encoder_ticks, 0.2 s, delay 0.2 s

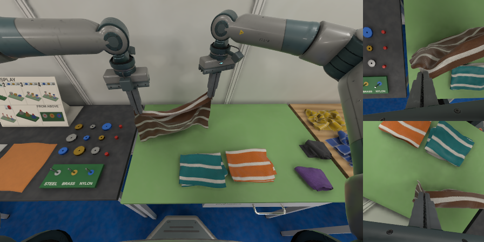R joints 102 29 -92 94 -80 93 44, 631 -132 1094, 0 0 -100, -35 94 0, 3. L joints 109 40 -99 117 104 -87 83, 525 172 1095, 1 0 -100, 13 -99 0, 3. Torso joints 742. Base. Head 0 48. Camera 135 1 1465, 67 0 -75, 0 -100 0
3203,2383,997,3115,1141,3102,2549,3,3288,2502,924,3377,3231,1063,2989,3,742,0,0,2048,2049,2594

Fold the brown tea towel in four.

3240,2438,1000,3160,1169,3127,2671,0,3298,2464,945,3279,3255,1030,2891,0,742,0,0,2048,2049,2594
